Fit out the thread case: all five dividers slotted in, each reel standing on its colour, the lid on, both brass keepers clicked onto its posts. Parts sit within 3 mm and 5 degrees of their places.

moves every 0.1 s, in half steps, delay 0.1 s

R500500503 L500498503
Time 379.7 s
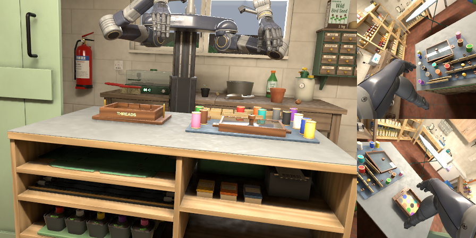C511 R485471560500600500514500401096t515488623i521606624m504606625r487607622l472604602e418460612 L591479568500600500486500599096t515512623i521394624m504394625r487393622l472396602e629472643

R500494503 L500492503
R500480503e501482499 L499480501e499482499
R499462501e500464500 L499464501e499464499
R497452503e501456499 L499454504e499456499
R499452504e501456499 L499452504e499456499
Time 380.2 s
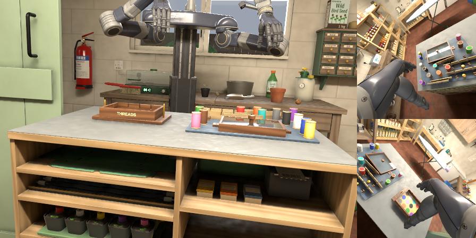C511 R485463560500600500514500401096t515488623i521606624m504606625r487607622l472604602e418453612 L591470568500600500486500599096t515512623i521394624m504394625r487393622l472396602e629465643

R500456503e501456499 L500456503e499456499
R500468503e500466500 L500468503e500466500
L500486503
hold
hold
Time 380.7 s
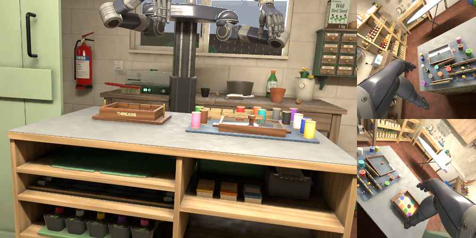C511 R485458560500600500514500401096t515488623i521606624m504606625r487607622l472604602e418446612 L591465568500600500486500599096t515512623i521394624m504394625r487393622l472396602e629459643

hold
hold
B500500499
B503500492
B509500480
R499500499 L499500499 B515500465
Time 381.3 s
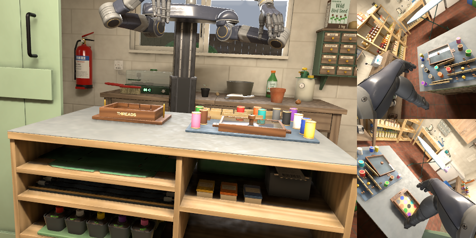C511 R483457560500600500512500401096t515488623i521606624m504606625r487607622l472604602e416446613 L589465567500600500488500599096t515512623i521394624m504394625r487393622l472396602e628459638

B520500452
B524500441
B528500433
B530499429
B530499428
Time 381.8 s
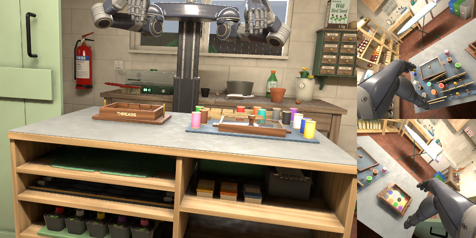C511 R455458556500600500491500400096t515488623i521606624m504606625r487607622l472604602e400446624 L560465540500600500509500600096t515512623i521394624m504394625r487393622l472396602e612459600

B529499430
B527499434
B524499442
B519500453
B514500466
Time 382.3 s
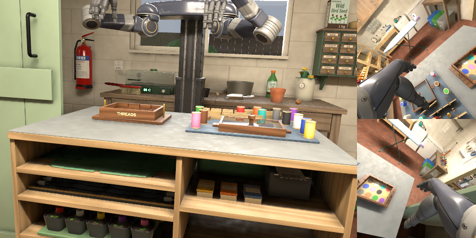C511 R422458560500600500467500406096t515488623i521606624m504606625r487607622l472604602e387446639 L520465519500600500533499594096t515512623i521394624m504394625r487393622l472396602e587458567

B508500480
hold
hold
hold
hold
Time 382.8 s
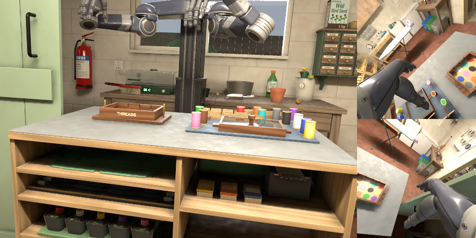C511 R417457562500600500462500407096t515488623i521606624m504606625r487607622l472604602e385446641 L512465517500600500537500593096t515512623i521394624m504394625r487393622l472396602e583458562

hold
hold
hold
hold
hold
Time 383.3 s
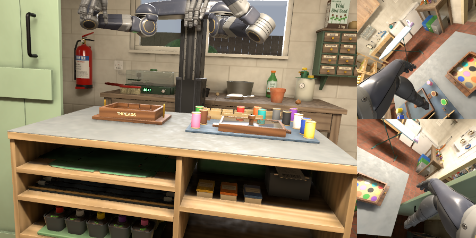C511 R416458562500600500462500407096t515488623i521606624m504606625r487607622l472604602e385446641 L512465516500600500538500593096t515512623i521394624m504394625r487393622l472396602e583459562

hold
hold
Li501500500r500505501
Lm501500500r500528499l501515506
Li502500500m502500500r501560477l505546502
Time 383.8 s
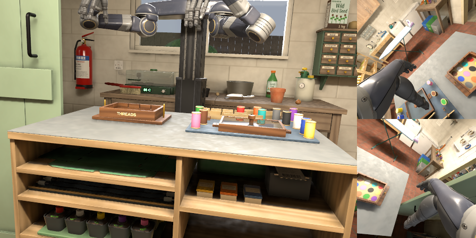C511 R416458562500600500462500407096t515488623i521606624m504606625r487607622l472604602e385446641 L512465516500600500538500593096t515512623i522395624m504394625r487403623l472399604e583459562

Lr502558452l507563477
Lr505532448l506546454
Lr502507469l503517460
Ll501501482
Lr500500498l500498495
